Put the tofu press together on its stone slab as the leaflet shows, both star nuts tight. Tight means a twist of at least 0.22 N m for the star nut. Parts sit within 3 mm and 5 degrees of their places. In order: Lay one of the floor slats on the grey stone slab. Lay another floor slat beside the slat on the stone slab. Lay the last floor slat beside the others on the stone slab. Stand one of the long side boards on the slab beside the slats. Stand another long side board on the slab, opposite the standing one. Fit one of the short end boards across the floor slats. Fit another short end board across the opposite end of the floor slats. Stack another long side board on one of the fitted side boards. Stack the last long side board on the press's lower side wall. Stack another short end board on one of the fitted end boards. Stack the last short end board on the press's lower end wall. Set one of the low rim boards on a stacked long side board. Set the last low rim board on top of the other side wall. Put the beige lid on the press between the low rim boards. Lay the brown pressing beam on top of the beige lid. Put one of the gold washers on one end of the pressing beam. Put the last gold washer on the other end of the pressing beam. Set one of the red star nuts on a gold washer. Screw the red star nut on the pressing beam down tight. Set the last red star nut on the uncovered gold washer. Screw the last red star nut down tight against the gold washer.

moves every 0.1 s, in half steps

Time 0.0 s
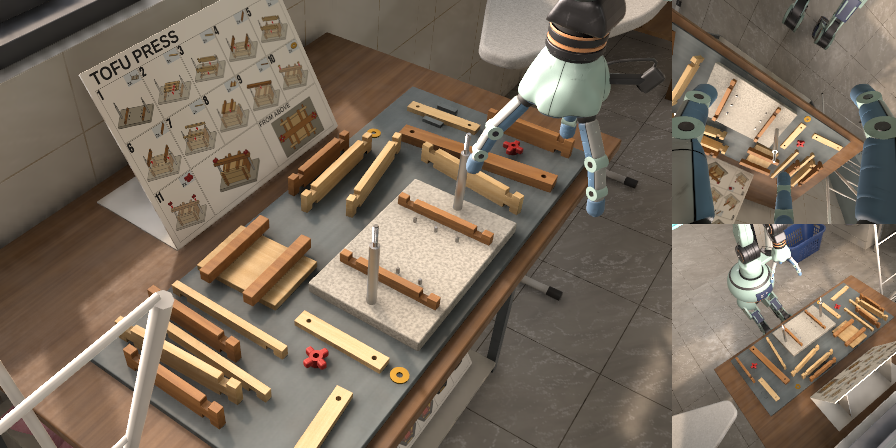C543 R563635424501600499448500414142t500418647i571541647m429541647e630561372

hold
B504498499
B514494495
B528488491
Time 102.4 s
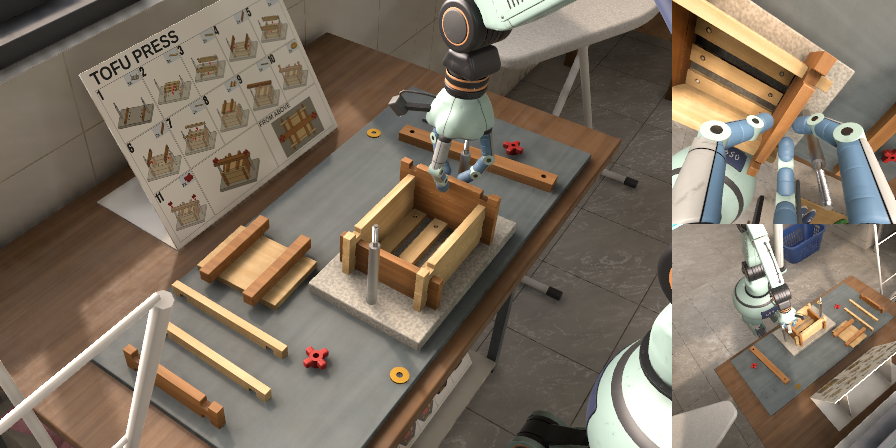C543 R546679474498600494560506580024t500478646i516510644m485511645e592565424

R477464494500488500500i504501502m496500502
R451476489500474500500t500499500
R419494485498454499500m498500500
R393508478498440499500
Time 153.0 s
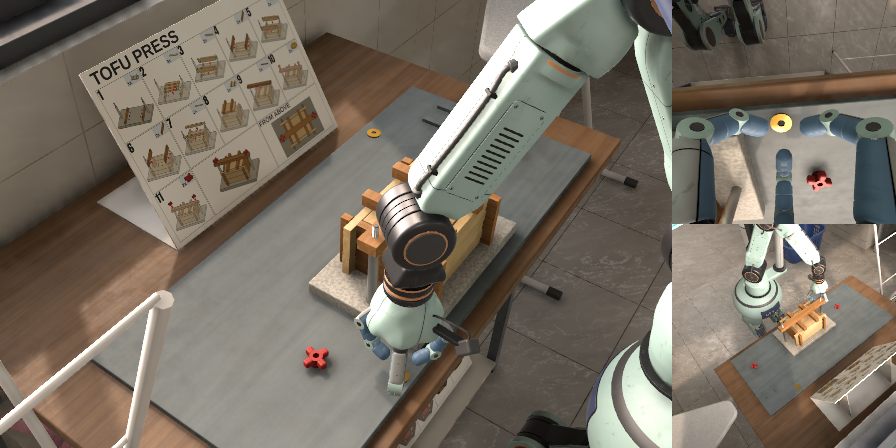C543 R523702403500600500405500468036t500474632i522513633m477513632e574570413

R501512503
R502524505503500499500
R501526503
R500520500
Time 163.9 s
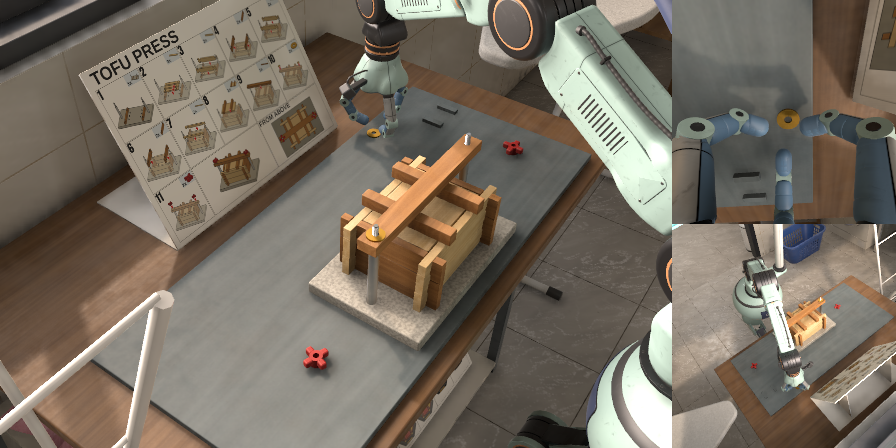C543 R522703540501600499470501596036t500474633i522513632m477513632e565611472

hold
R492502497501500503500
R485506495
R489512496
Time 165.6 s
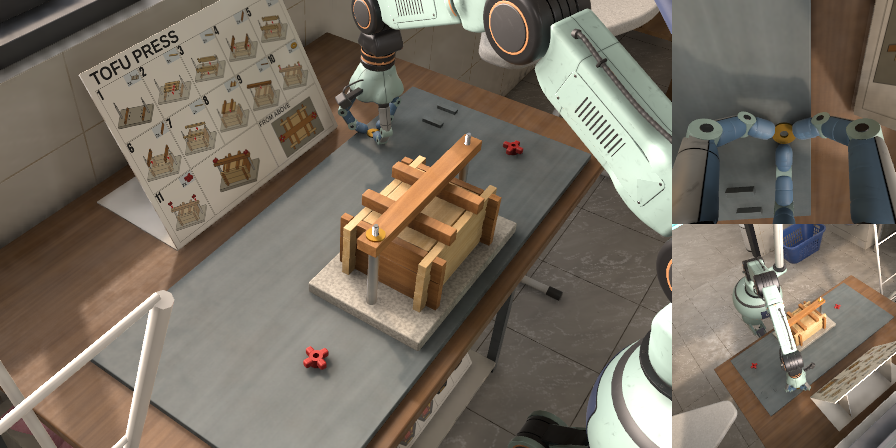C543 R520707539500600500470500595021t500481633i516509633m484509633e564612472

Rt500504500i496498500m504498500
Rt500500499i499499499m501499499
Rt500502498i496498497m504497497
R500504500t500502497i495497496m505497496
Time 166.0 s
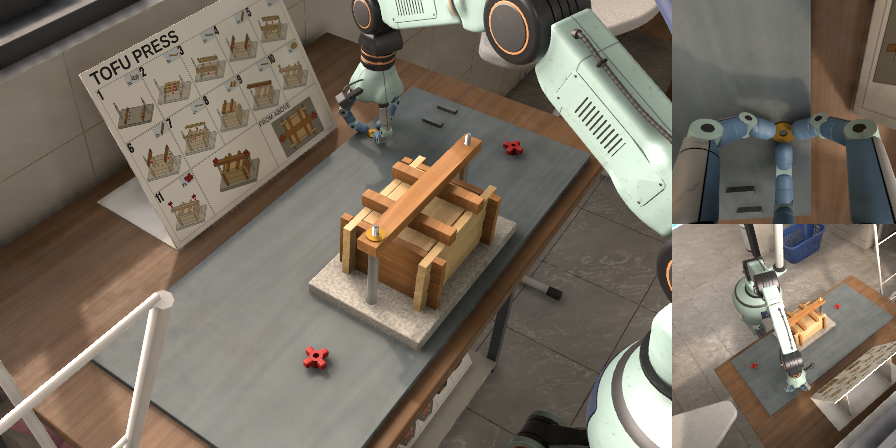C543 R520707539500600500470500595020t500482633i515508633m485509633e564612472

hold
Rt500503498
hold
Ri495498497
R500504500
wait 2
R501482498
R507458492
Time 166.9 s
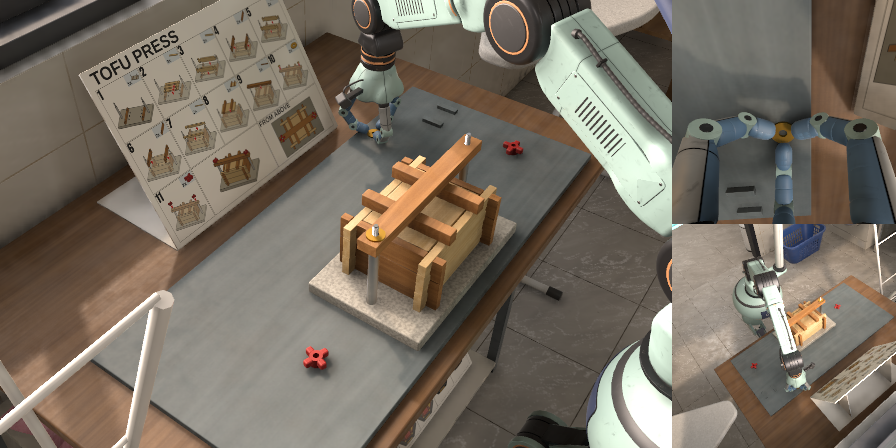C543 R520706539500600500470500595020t500482632i515508633m485508633e564612472

R534438476500498500500
R563430458
R579426443500496500500
R584426434
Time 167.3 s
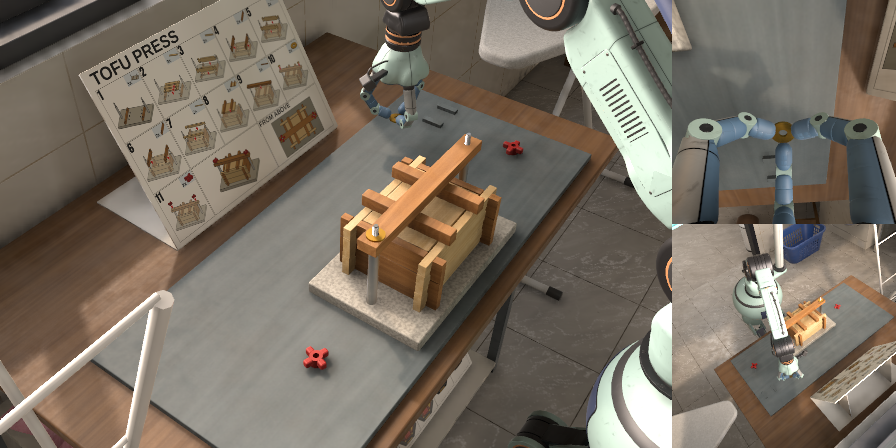C543 R532691531499600500468500595020t500482632i515508633m485508633e572594462

R577424423498496499500
R567422415498494499500
R554422406499494497500
R542422398497494497500
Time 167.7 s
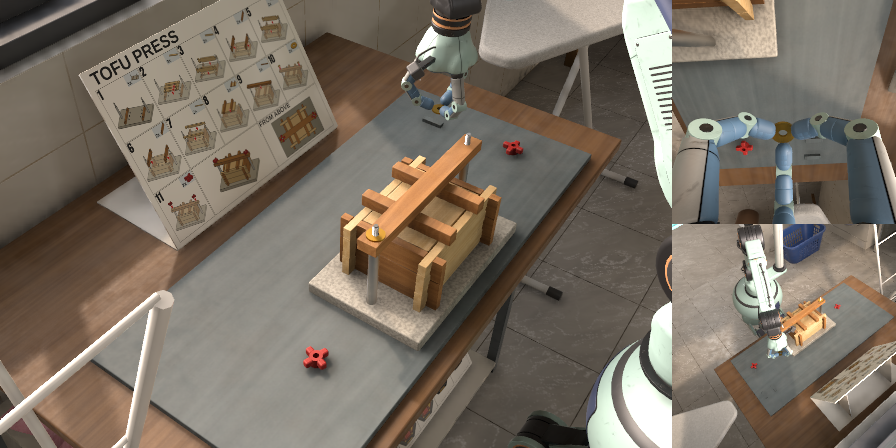C543 R547675513499600501464499593020t500482632i515508633m485508633e584574444

R528424393
R518426392496496499500
R509438401498496499500
R503454417
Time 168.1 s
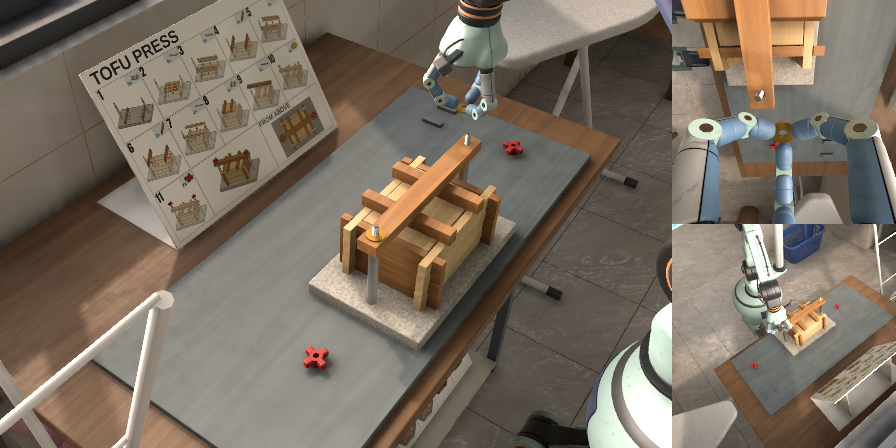C543 R551660490499600500461499592020t500482632i515508633m485508633e595564422

R499482447
R498504474
R499508491498498499500
hold
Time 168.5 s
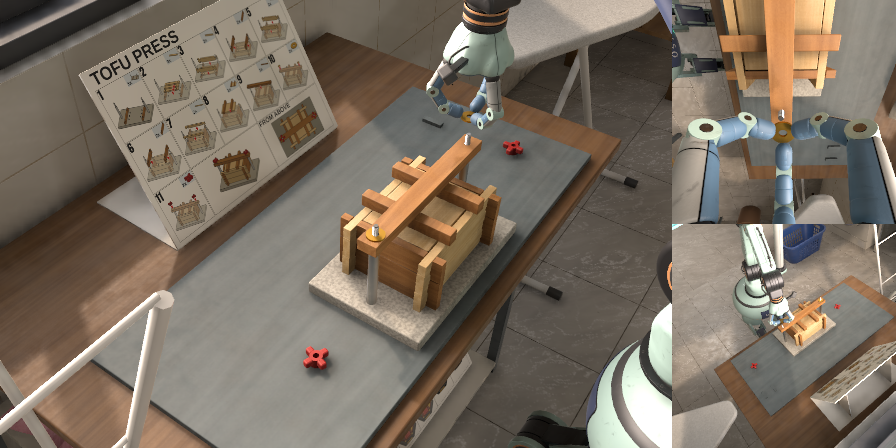C543 R551658482500600500460500592020t500482632i515508633m485508633e598563417

R500500500498500499500
hold
hold
R502516501500496500500
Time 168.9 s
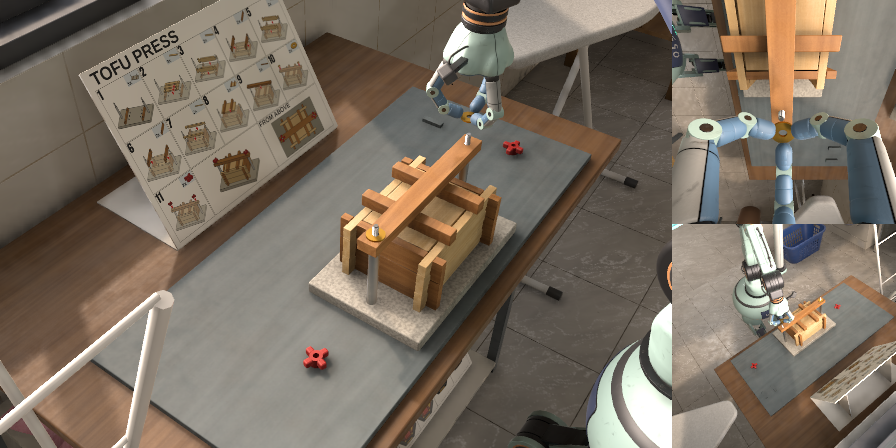C543 R551658482500600499460501592020t500482632i515508633m485508633e597563418

R506532500500492500500
R504532499
R500522500
R500512500
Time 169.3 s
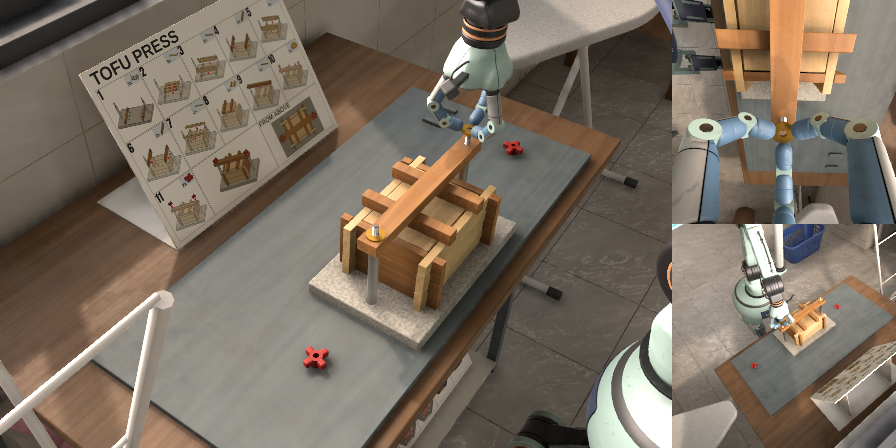C543 R552665482500600499457501590020t500482632i515508633m485508633e596563420

hold
hold
hold
R500502500
R500506500
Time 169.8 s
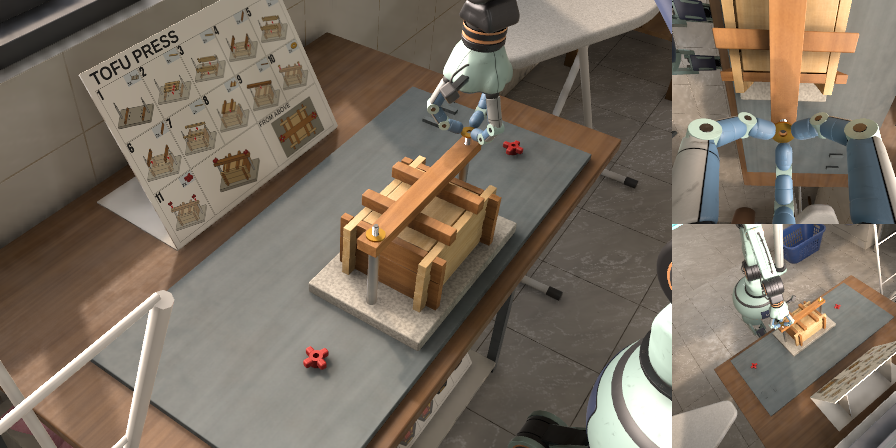C543 R552665482500600499457501590020t500482632i515508633m485508633e596563420

R500508500
R499510502
R499510502
R500510500
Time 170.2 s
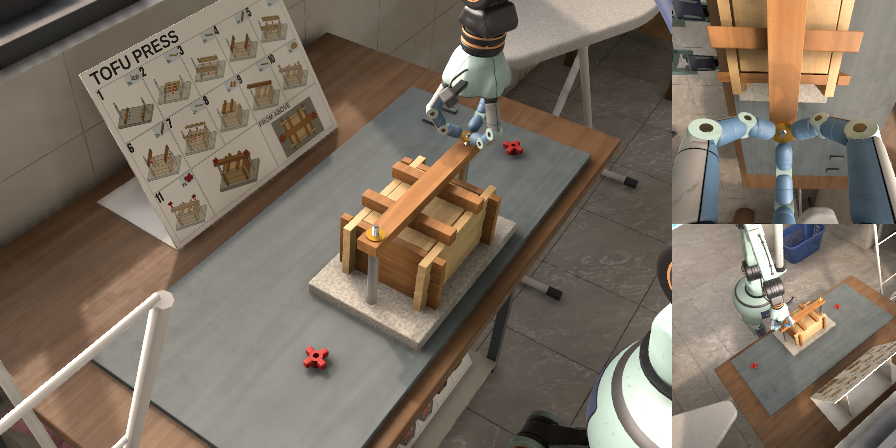C543 R552667482500600499457501590020t500482632i515508633m485508633e595564421

R500510500
R500510500
R500508500
R500508500
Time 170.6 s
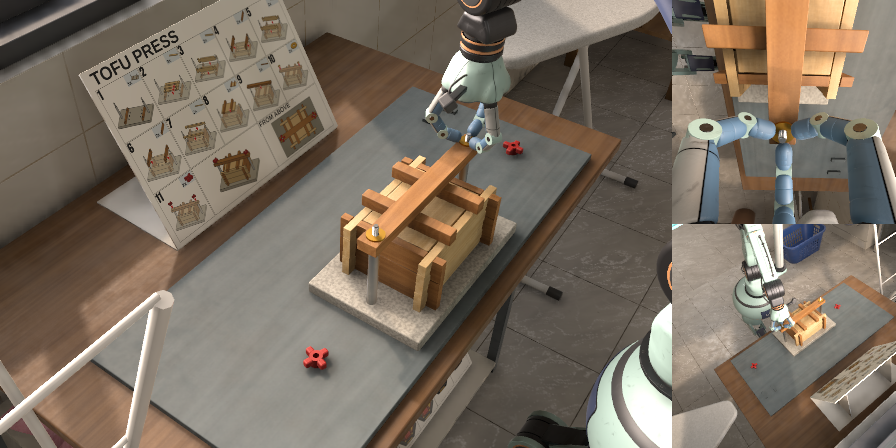C543 R552669482500600499457501590020t500482632i515508633m485508633e595564421

R500508500
hold
R500500500
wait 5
Rt500502499i496499498m503498498
Rt500501500i499500500m501499500
Rt500499500i501501500m499501500
Rt500496500i503502500m497502500
Rt500494500i506503500m494503500
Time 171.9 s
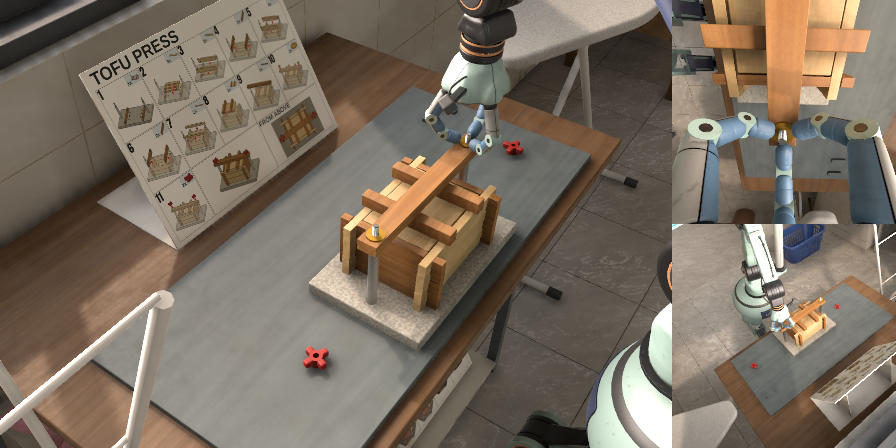C543 R552670482500600499457501590022t500480633i516509632m484509633e594564422

Rt500492500i508505500m492505500
hold
hold
hold
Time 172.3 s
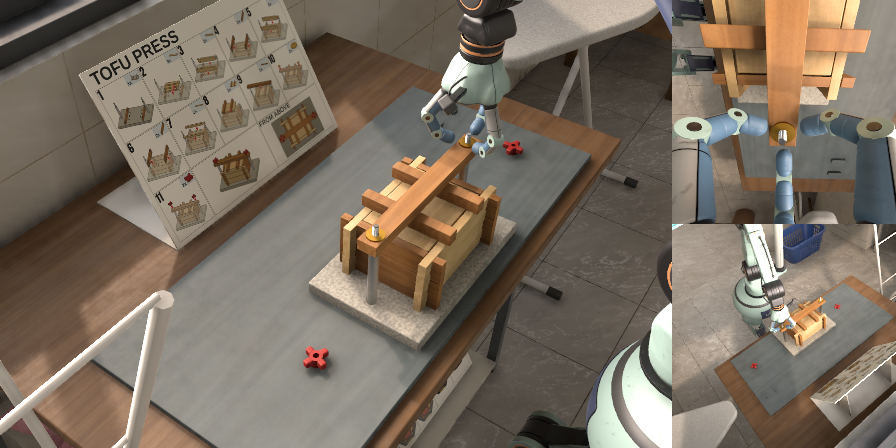C543 R552670482500600499457501590039t500472633i524513633m476514633e594564422

hold
R500496500
R500480500
R503466503
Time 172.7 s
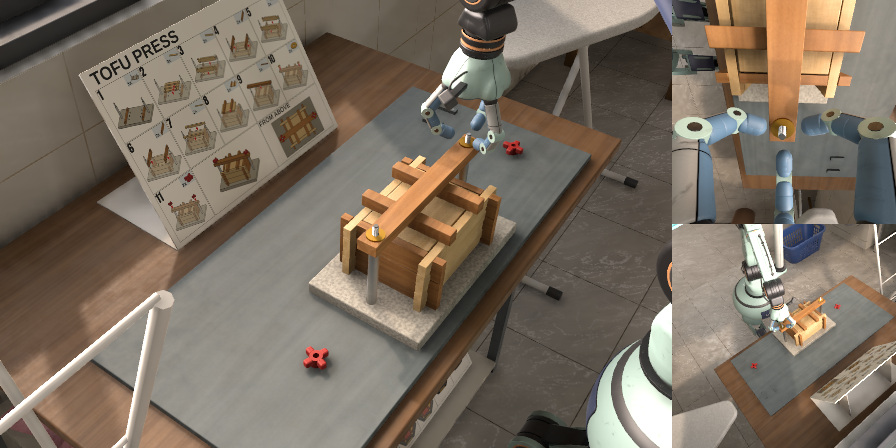C543 R552667482500600499457501590040t500472633i524514633m476514633e595564421

R516468522500504500500
R530478547500506500500
R550492575500510500500
R563504594500512500500
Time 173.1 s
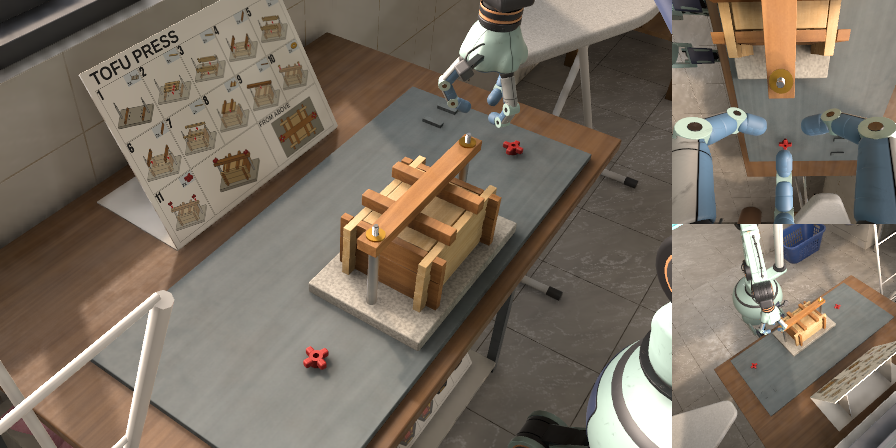C543 R560663495499600499463501593040t500472633i524514633m476514633e595564423

R569510600501514498500
R571518601501516498500
R570536598503518499500
R562560589503518499500
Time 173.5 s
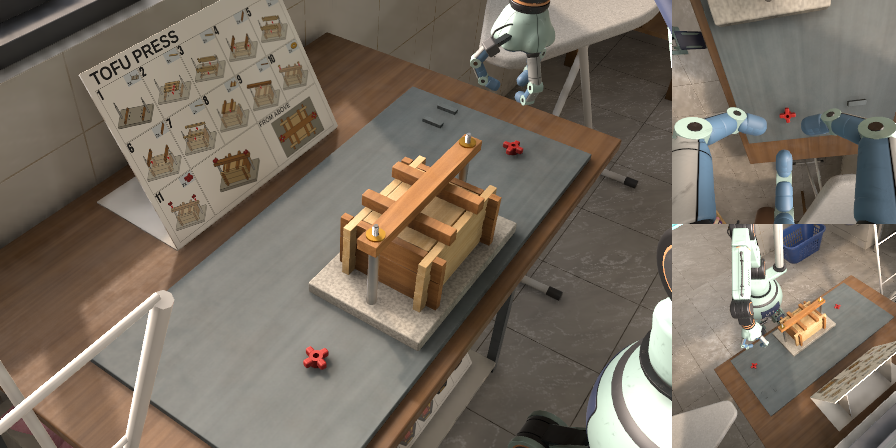C543 R575669516500600498474501597040t500472633i524514633m476514633e593569438

R549586572503518499500
R538606555503518499500
R522612533503514499500
R511608517503512499500
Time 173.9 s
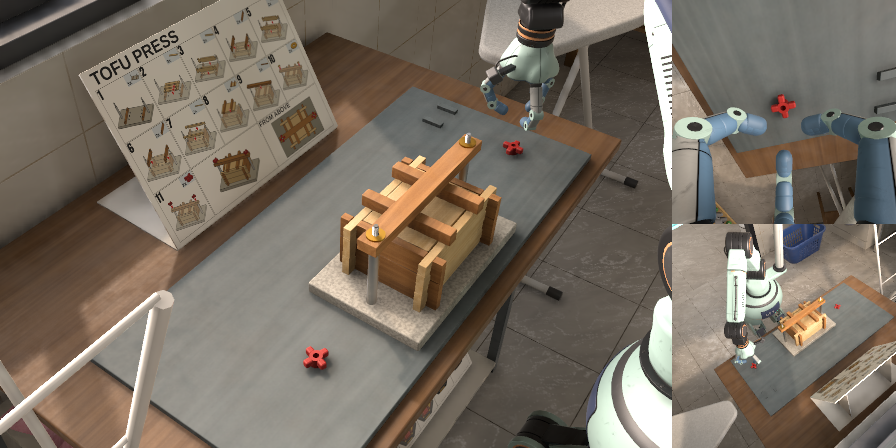C543 R582691526500600498486502599040t500472633i524514633m476514633e593578455

R504588506502508501500
R502558501502504501500
R501526498
hold
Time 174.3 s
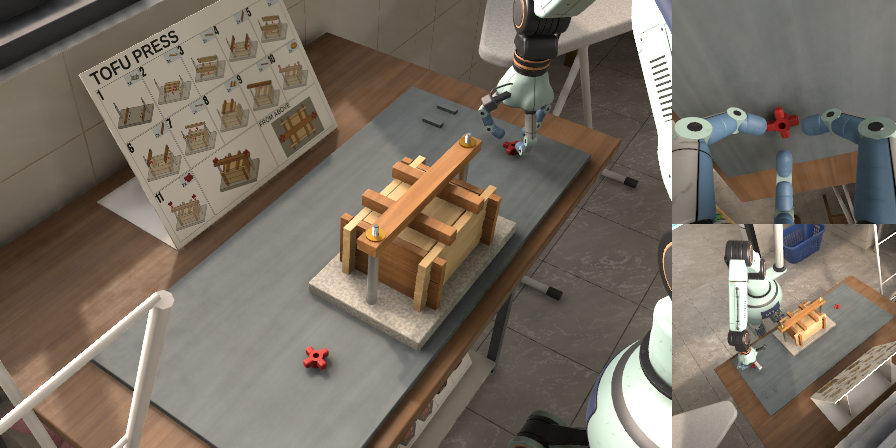C543 R583702526500600499489501599040t500472633i524514633m476514633e591583461

R500500500
hold
R499504502
R497514503
R495522502
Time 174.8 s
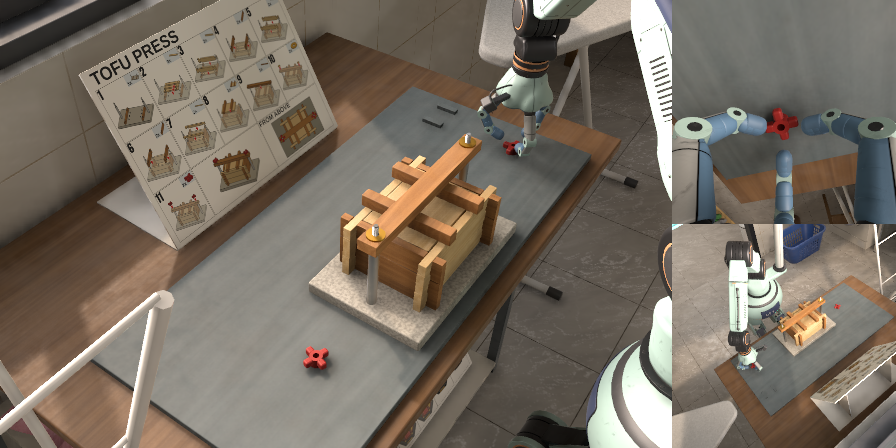C543 R582703527500600499489501599040t500472633i524514633m476514633e591584462

R496522501
R498518499
R500510500
hold
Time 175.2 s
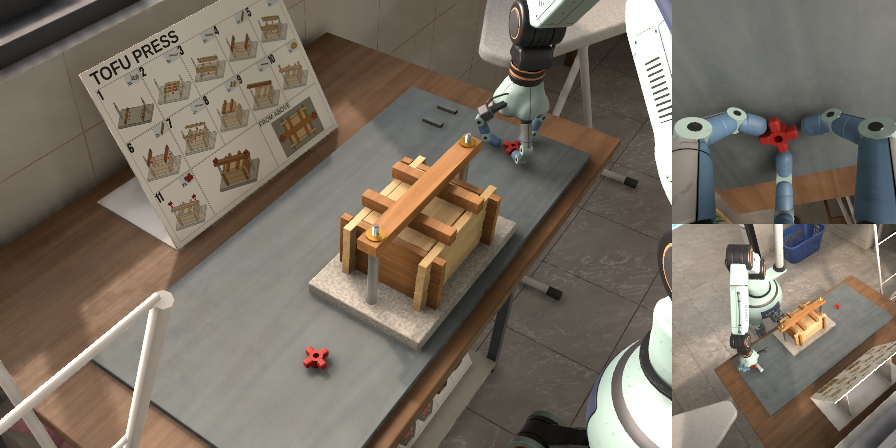C543 R582707527500600499489501599040t500472633i524514633m476514633e591586464

hold
Rt500502500i499500500m501499500
Rt500506500i496498500m504497500
hold
Rt500504500i496497500m504498500
Rt500503500i496497500m505498500
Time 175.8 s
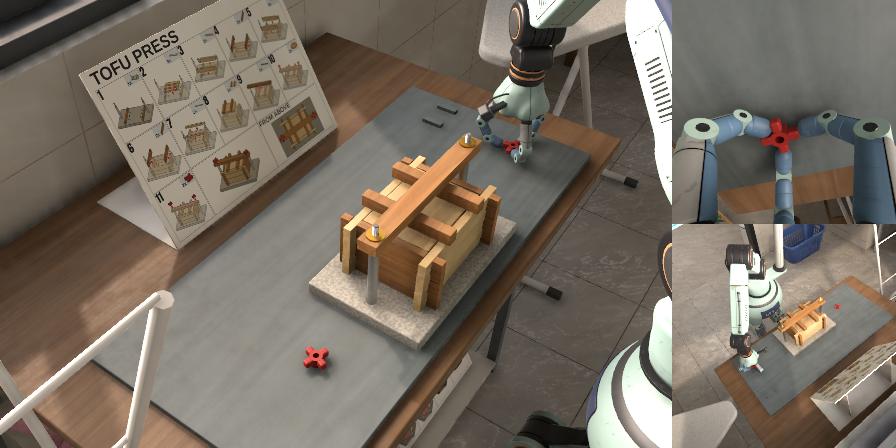C543 R582707527500600499489501599031t500478633i521512633m479512633e591586464

Rt500498500i499500500m501500500
Rt500500499i497498498m503498498
Rt500502497i494497496m506497496
Rt500505497i493496496m507496496
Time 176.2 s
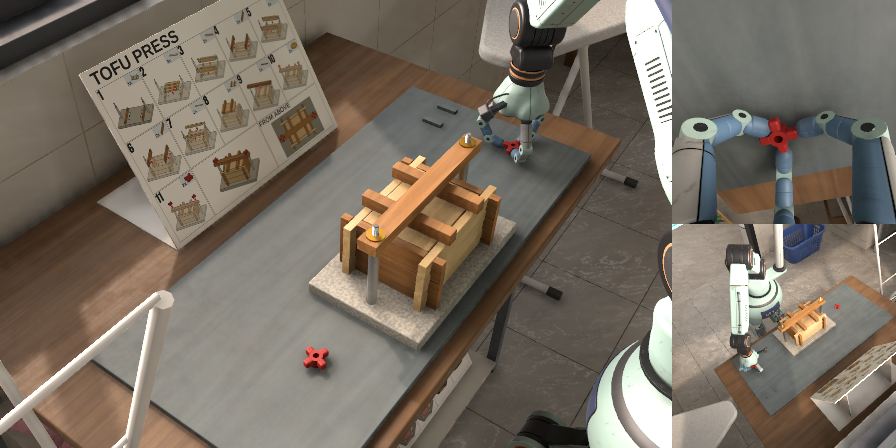C543 R582707527500600499489501599029t500477632i519511632m481511632e591586464

R500490500i495497497m505496497
R499472497t500505498i494496497m506496497
R487452483500494500500
R471434462500486500500
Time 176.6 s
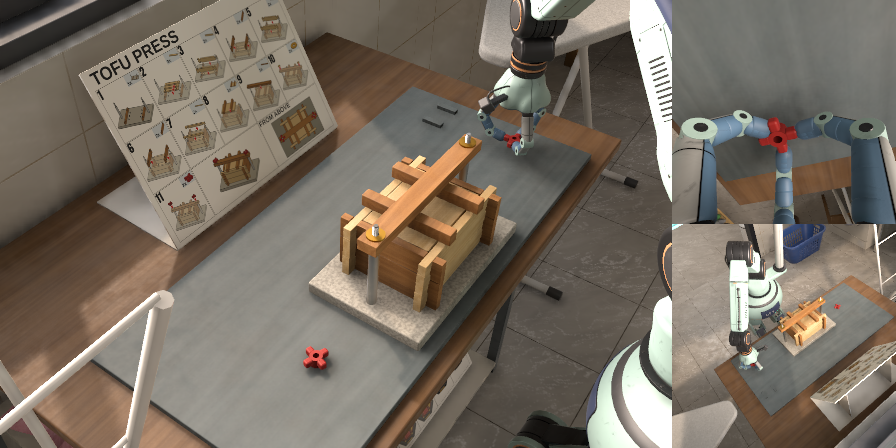C543 R581701525500600499487501599026t500478632i518510631m482510632e591583460

R458424445500480500500t500505498m505496497
R451422434498476499500
R448422431498472499500
R446422429497472501500
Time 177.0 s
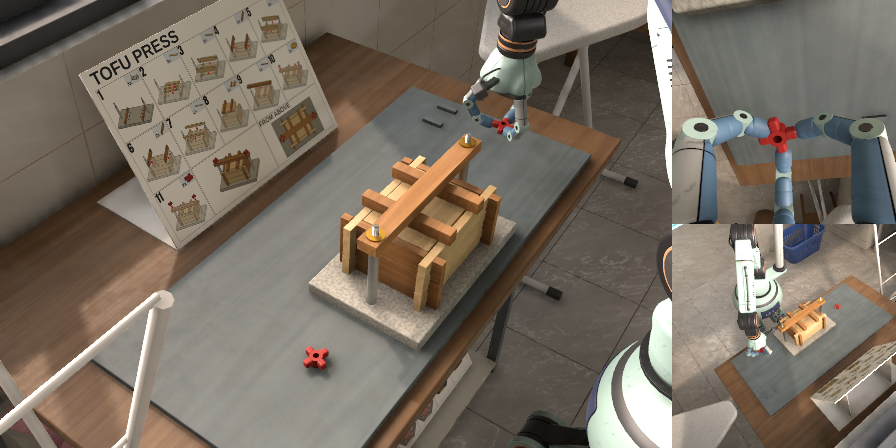C543 R570684512500600500469500595026t500478632i518510632m482510632e590572444

R446424429497472501500
R445422426498470499500
R444420428498470499500
R446420429497472501500i496496497m505496497
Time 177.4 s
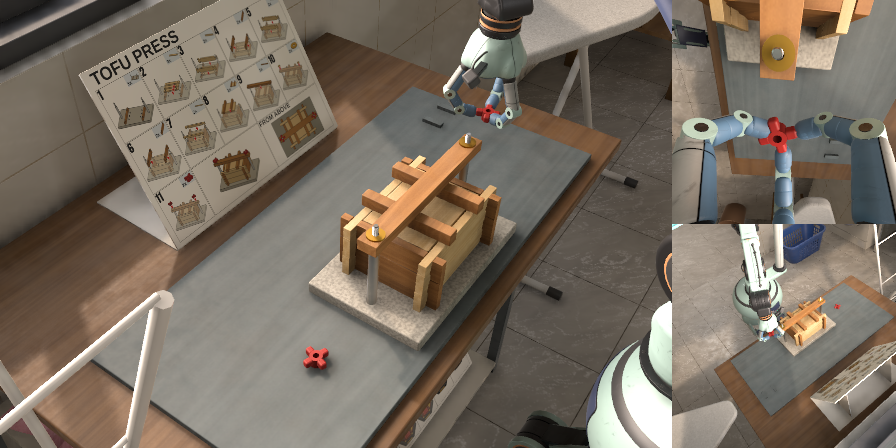C543 R559667497500600500450500587026t500478632i518510632m482509632e593566427

R450432436497478501500
R459448446497484501500
R473472463497490501500
R485500482
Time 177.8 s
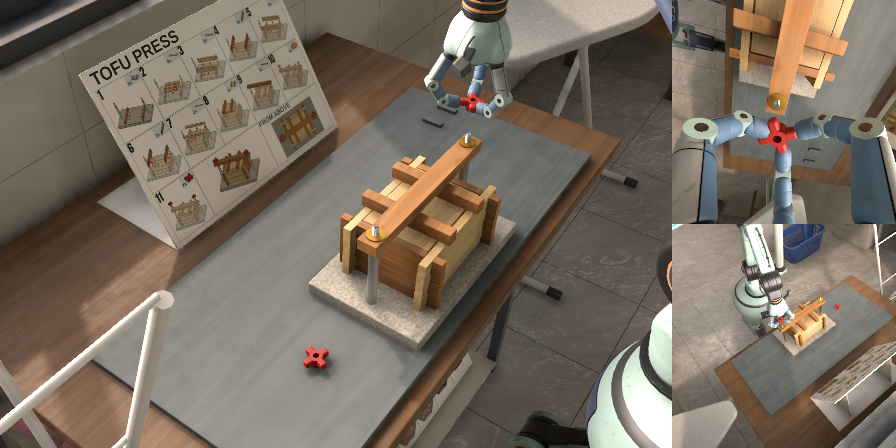C543 R551656485500600500439500579026t500478632i518510631m482509632e597563419

R494510494498498499500
hold
hold
R500504500
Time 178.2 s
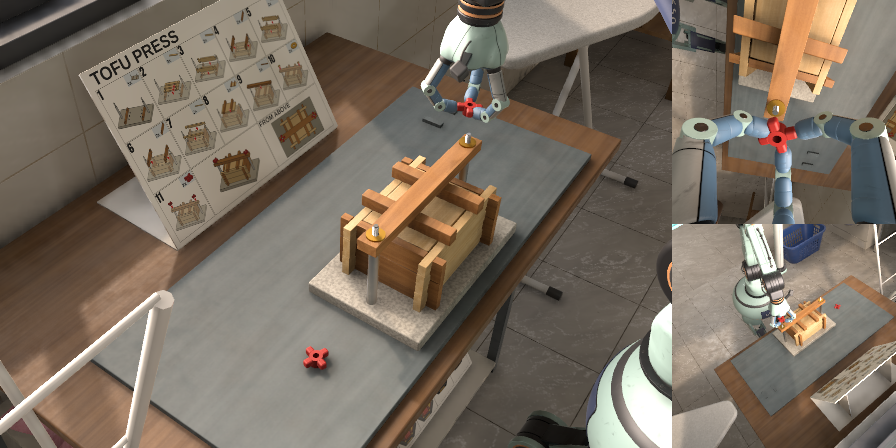C543 R550657484500600499439501579026t500478632i518510631m482509632e596563419

R503522497497500497500t500505497i496496498
R506538494494500494500
R506538496
R503526499
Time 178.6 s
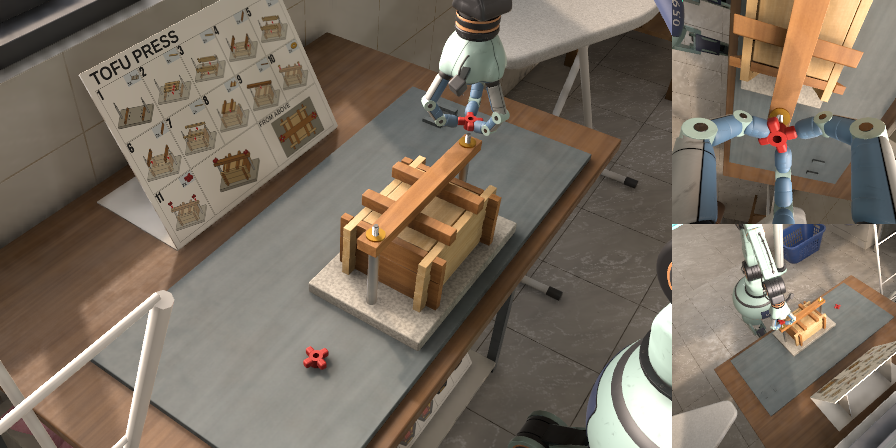C543 R551664483503600496439505579027t500477632i518510632m482509632e594564422

R500512500
hold
hold
hold
R500502500
